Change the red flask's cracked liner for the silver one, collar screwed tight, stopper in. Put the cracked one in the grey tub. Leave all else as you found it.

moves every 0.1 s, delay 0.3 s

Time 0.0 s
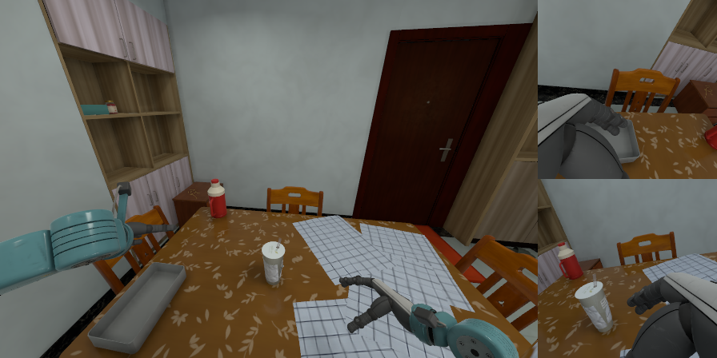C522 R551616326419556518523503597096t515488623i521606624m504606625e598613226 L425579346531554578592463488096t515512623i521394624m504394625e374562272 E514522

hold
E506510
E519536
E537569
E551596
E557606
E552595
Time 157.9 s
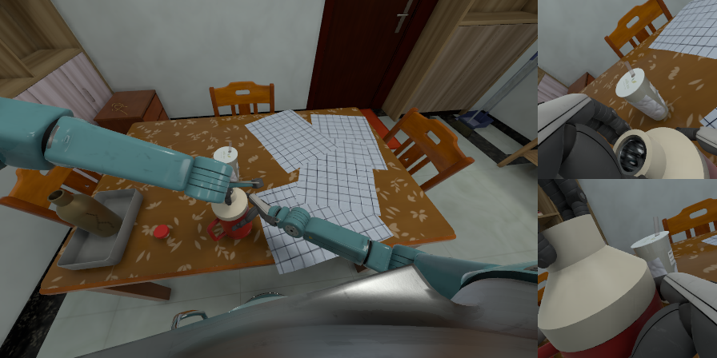C552 R470640321411541481479498598096t516492623i522610620m505610624e579607269 L469611321500600500538500407046t517484625i522422625m504424625e414528288 E487552

L494475499500498500500t500503500i501497500m500497500
L487476498500496500500t499509499i499491500m500491500
L474493497500492500500t498507500i498491500m500491500
L462511496500489500500t498504500i497495500m500494500
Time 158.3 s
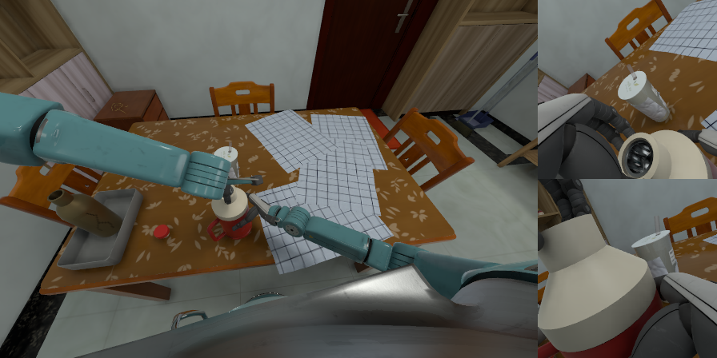C552 R470640321411541480478499598096t516492623i522610620m505610625e579607270 L468605321500600500538500407051t517487625i524419625m504422626e412524286 E487552

L456524495500486500500t499500500i498501500
L455529494500486500500i499503500
L454532494500486500500t500499500
L454532494500486500500
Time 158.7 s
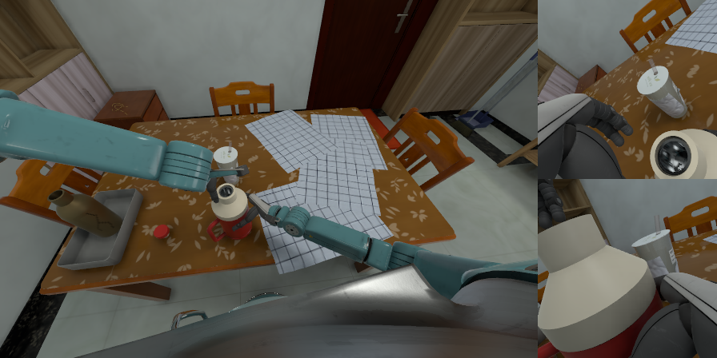C552 R470640321411541480478499597096t516492623i522610620m505610625e579607270 L456604320500600500549500413066t516494625i522411625m504414626e403525282 E487552

L454533494500486500500
L455533495500486501500t499497500i500503500m500503500
L455533495500486501500t500495500m500502500e480524483
L456533494500486500500t501481499i499512500m500507499e482526482
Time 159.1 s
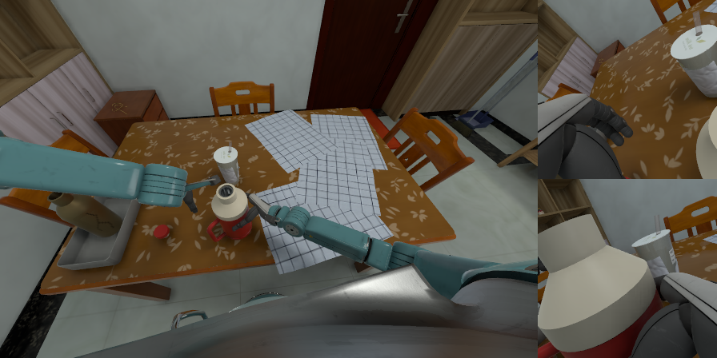C552 R471640321411541480478499597096t516492623i522610620m505610625e579607270 L437618317501600500566500425064t516493624i521414625m504414626e393533276 E487552

L456534494500486500500t500499500i500501500m500501500
L457535495500486500500i500499500
L462537495500486500500t499508500m500498500
L468537496500487501500
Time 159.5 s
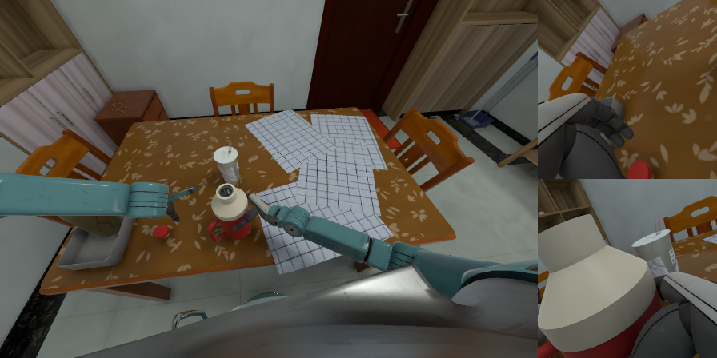C552 R470641321411541480478499597096t516492623i522610620m505610625e579607270 L418632315501600500580499440048t516483624i521421626m504418625e386543269 E487552

L479531497500489501500
L490522499500493500500
L497512500
L500504500501499500500
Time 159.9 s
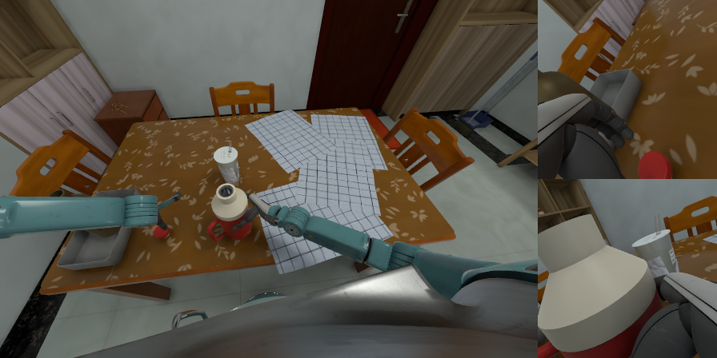C552 R470641321411541480478499597096t516492623i522610620m505610625e579607270 L403647313500600499590500457057t515489624i521417626m504417625e385552266 E487552

hold
hold
hold
L500509500
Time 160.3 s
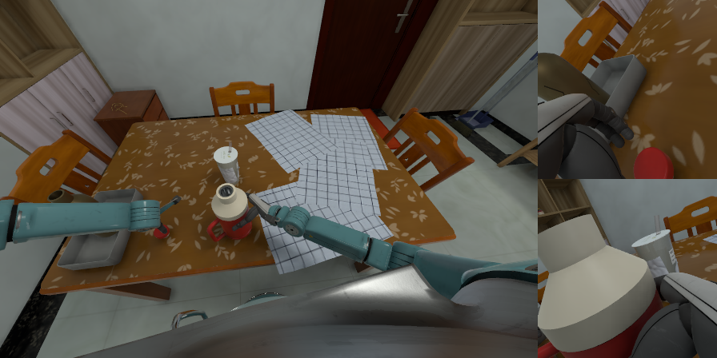C552 R470641321411541480478499597096t516492623i522610620m505610625e579607270 L401652313500600500592500462057t515489624i521417626m504417625e386554267 E487552

L501518501t500496500i500503500m500503500
L501522501t500494500i500505500m500505500
L501519502t500494500
L500511501t500495500i500505500m500505500
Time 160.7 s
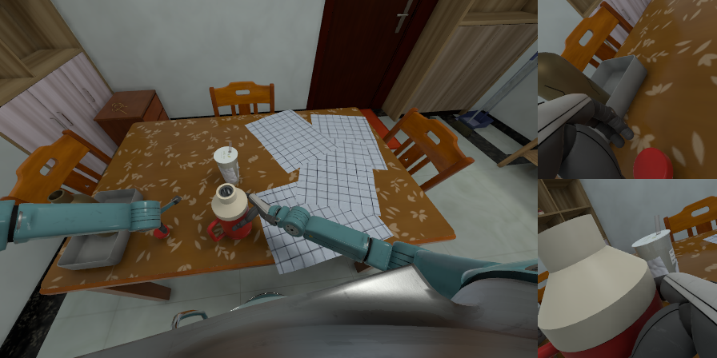C552 R470641321411541480478499597096t516492623i522610620m505610625e579607270 L401654313500600500592500462057t515489624i521417626m504417625e387557267 E487552

L500504500t500496500i500505500m500505500
Lt500496500i500505500m500505500
Lt500501500i500501500m499500500
Lt501490499i500506499m500502500
